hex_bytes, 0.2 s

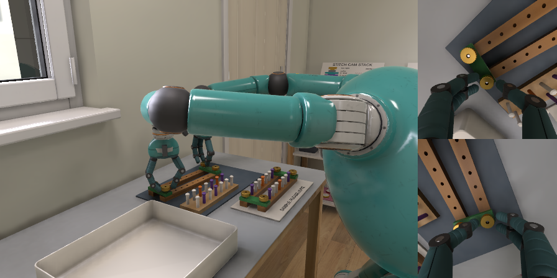R -27 388 1118, 0 100 1, -51 -1 86, 29, tips 0 -23 145, 12 23 147, -12 23 147. L -138 391 910, 0 100 -1, 98 1 22, 29, tips 0 24 145, 12 -22 146, -12 -23 147. Base. Camera 445, -1 27 96, 100 2 0

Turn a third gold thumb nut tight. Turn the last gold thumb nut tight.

7FE8038007FC8002CFC428007F38018008008008008008008017F98017FB8022CEC4D800800800800800800800800800800800800
